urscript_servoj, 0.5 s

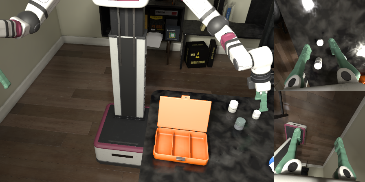R joints 46 30 68 28 -115 3, 531 -382 202, 0 0 -100, 0 -100 0, 100. L joints 11 49 70 31 -84 -100, 362 611 86, 0 31 -95, 100 1 0, 55. Torso joints 791. Camera 1148 225 724, -77 -11 -63, -14 99 0
servoj([0.8027, 0.5206, 1.1817, 0.4953, -1.9984, 0.0441]) # right
rq_move(0) # right
servoj([0.1937, 0.8519, 1.2156, 0.5335, -1.4607, -1.7491]) # left
rq_move(115) # left
set_torso([0.791])

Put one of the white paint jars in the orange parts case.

servoj([0.8011, 0.5210, 1.1838, 0.4963, -1.9989, 0.0447]) # right
servoj([0.2466, 0.7835, 1.0387, 0.4696, -1.3512, -1.8103]) # left
